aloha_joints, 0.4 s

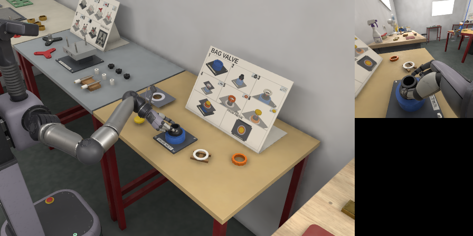R joints 151 83 39 117 36 104 -23, 464 -465 918, 72 -39 -58, -47 -88 1, 26, tips 13 12 104, 13 65 105, 5 38 53, -8 36 47. Torso joints 567. Base. Camera -240 -1303 1766, 53 61 -59, 75 -66 -1
[2.627, 1.448, 0.688, 2.043, 0.634, 1.811, -0.404, 0.33, 0.013, 0.012, 0.104, 0.013, 0.065, 0.105, 0.005, 0.038, 0.053, -0.008, 0.036, 0.047, 0.567, 0.000, 0.000, 0.000]

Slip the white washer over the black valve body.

[2.752, 1.672, 0.795, 2.007, 0.589, 1.662, -0.867, 0.66, 0.013, -0.005, 0.104, 0.013, 0.084, 0.105, 0.005, 0.037, 0.060, -0.008, 0.034, 0.053, 0.567, 0.000, 0.000, 0.000]
